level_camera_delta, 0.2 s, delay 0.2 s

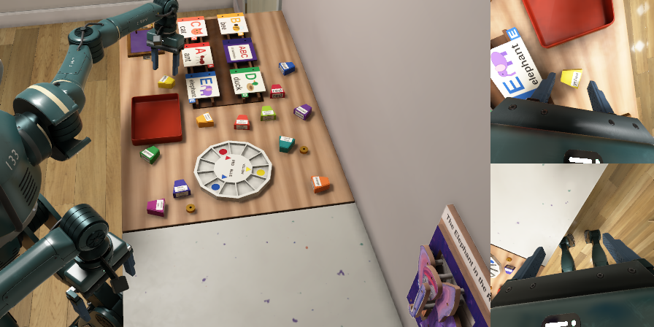R -266 946 541, 0 100 0, -58 0 -81, 110. L -260 1102 1441, -9 98 -19, -92 -1 40, 62. Base. Camera 1173, 0 73 68, 100 0 0

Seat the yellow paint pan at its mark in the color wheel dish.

R500500500 L500504500500500500494 B500500500
